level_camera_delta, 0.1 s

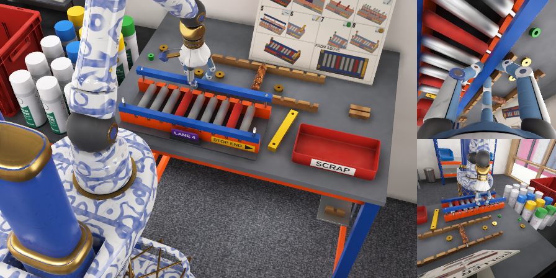R -45 979 1099, 2 100 7, 30 -7 95, 25, tips 0 -14 150, 20 14 148, -20 13 148. Base. Camera 1077, -1 75 66, 100 1 0

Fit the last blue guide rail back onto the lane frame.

R499501496500500500498t500539473i491472489m510474489 B500500500
